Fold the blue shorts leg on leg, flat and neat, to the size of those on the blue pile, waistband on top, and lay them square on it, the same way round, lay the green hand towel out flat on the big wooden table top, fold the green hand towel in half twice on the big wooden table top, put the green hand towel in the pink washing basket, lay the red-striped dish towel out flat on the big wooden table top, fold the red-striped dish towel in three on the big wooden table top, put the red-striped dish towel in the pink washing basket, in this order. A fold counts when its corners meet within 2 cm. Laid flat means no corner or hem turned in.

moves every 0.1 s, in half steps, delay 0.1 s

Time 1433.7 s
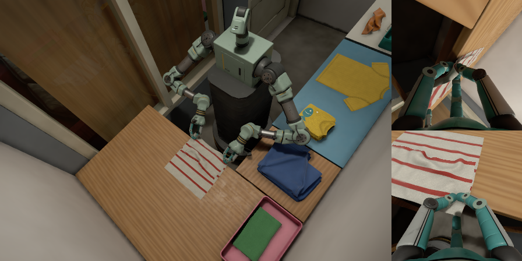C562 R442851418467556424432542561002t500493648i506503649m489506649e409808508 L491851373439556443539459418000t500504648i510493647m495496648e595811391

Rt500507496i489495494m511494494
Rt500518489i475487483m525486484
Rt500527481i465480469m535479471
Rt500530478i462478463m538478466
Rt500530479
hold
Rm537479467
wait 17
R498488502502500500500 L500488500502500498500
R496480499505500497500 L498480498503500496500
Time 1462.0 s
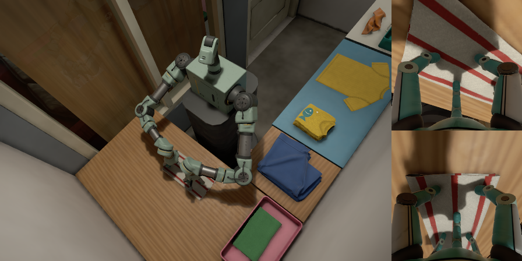C562 R411852373500600500592500540074t500456647i539525647m461523646e377788435 L444852348500600500408500461074t500547647i540480647m463478646e513803337

R488506488498482500500t500497500i500496501 L506508513502480500500i498497501
R488506488498480500500 L508508513500480500500i498496501m496500501
R488506486498480500500 L508506513500480500500t500498500m496499501
R489506484498478500500i501496500m500499500 L508508515500478500500i498495501m495499501
R489506484498478500500t500498500i501495500 L508508515502478500500t500498499
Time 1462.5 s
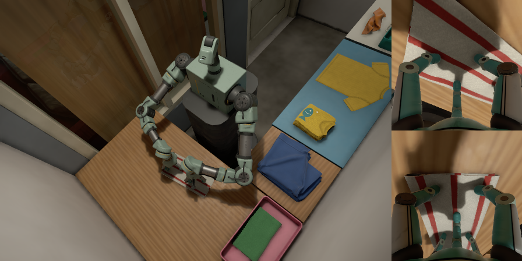C562 R408852370500600500585499553075t500455646i539524647m460523646e379789433 L445852350500600499415499448072t500545647i539479647m462479647e513802336

R490506484498476500500 L508508515502476500500i499496500m495498500
R490506484498476502500m500500501 L507506517502476500500i499496500
R491506482498476502500 L507506519500476500500t500501500m495497500
R491506480498476500500 L507506519500476500500i500496500
R493508481498476500500 L507506517500474500500
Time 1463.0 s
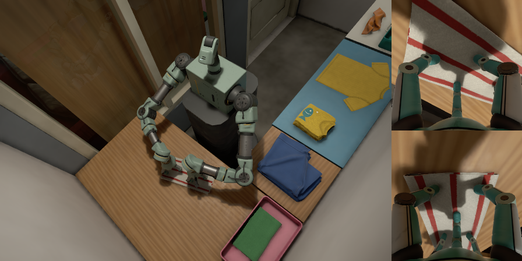C562 R407852366500600500574500567074t500454646i539522647m462523647e381789431 L447852352500600500425500434074t500545646i538477646m460478646e514801335

R495508481500476500500m499499500 L507508517502476500500m497498501
R496506487500482502500t500499501 L506506513500482500500
Lm497498501
Rm498499500 L503506507500496500500i501497501
R499506504498500500500t500499500 Lm497498501
